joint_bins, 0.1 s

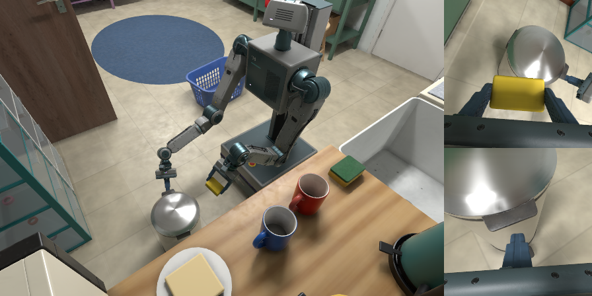R joints 34 -6 45 37 -60 107, 734 -46 327, 32 60 -73, 88 -48 0, 0. L joints 13 -4 119 1 -98 -163, 577 205 552, 55 -9 -83, 22 -95 24, 79. Torso joints 395. Camera 939 760 1548, -39 -54 -74, -81 58 0

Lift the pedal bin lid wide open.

129 127 128 127 128 130 0 128 128 128 128 128 128 161 128
